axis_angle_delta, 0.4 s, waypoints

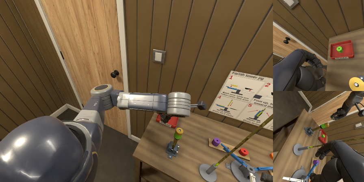R 419 -237 245, 39 -4 -92, 9 100 0, 44, tips 15 17 124, 23 76 125, 6 76 125, -10 40 66, -22 39 60. L 476 166 229, 0 0 -100, -76 -65 0, 24, tips 15 -28 124, 24 -67 125, 6 -67 125, -10 -43 56, -22 -42 51. Base. Camera 103 52 692, 62 47 -63, 60 -80 0

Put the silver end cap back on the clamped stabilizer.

right position: 0.0 -0.1 0.0; gripper: 4.5; thumb: 0.0 0.0 0.0; index: 0.0 0.0 0.0; ring: 0.0 0.0 0.0; little: 0.0 0.0 0.0
left position: 0.0 -3.4 2.3; rotation: 0.00 0.02 1.00 16.8; gripper: 0.9; thumb: 0.2 -2.0 -0.7; index: -0.2 1.0 -0.3; middle: 0.0 1.1 -0.4; ring: 0.0 0.0 0.0; little: 0.1 0.1 0.1
base: 0.0 0.0 0.0
